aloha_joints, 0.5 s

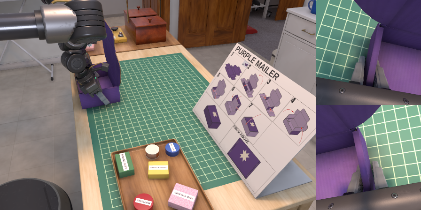R joints 89 13 -120 109 -68 -35 16, 519 -143 22, 43 -8 -90, -17 -99 0, 19. L joints 88 12 -116 100 -57 -32 -16, 559 83 23, 44 -7 -89, -17 -99 0, 16. Torso joints 773. Base. Camera 259 -1010 624, 41 70 -58, 86 -51 0
[1.529, 0.216, -2.025, 1.740, -1.003, -0.564, -0.274, 0.15, 1.560, 0.232, -2.096, 1.901, -1.193, -0.611, 0.276, 0.17, 0.773, 0.000, 0.000, 0.000]

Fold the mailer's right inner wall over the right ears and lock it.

[1.668, 0.270, -1.949, 1.927, -1.146, -0.453, -0.075, 0.24, 1.731, 0.209, -2.105, 2.088, -1.257, -0.506, 0.474, 0.24, 0.773, 0.000, 0.000, 0.000]
